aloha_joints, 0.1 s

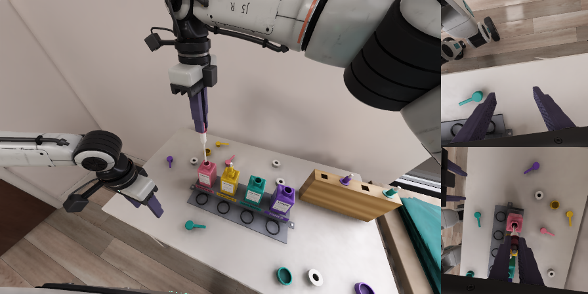R joints 113 -12 -96 50 -66 96 -12, 485 94 334, 0 0 -100, 96 -28 0, 14. L joints 109 63 -123 134 84 -72 53, 320 251 128, 0 0 -100, 28 96 0, 72. Torso joints 395. Base. Camera 151 8 587, 71 7 -70, 10 -100 0
[1.902, 1.105, -2.153, 2.341, 1.474, -1.262, 0.925, 0.56, 1.965, -0.201, -1.681, 0.874, -1.153, 1.674, -0.207, 0.11, 0.395, 0.000, 0.000, 0.000]

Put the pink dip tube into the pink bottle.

[1.902, 1.105, -2.153, 2.342, 1.474, -1.262, 0.924, 0.56, 1.911, -0.177, -1.710, 0.944, -1.183, 1.609, -0.178, 0.08, 0.395, 0.000, 0.000, 0.000]
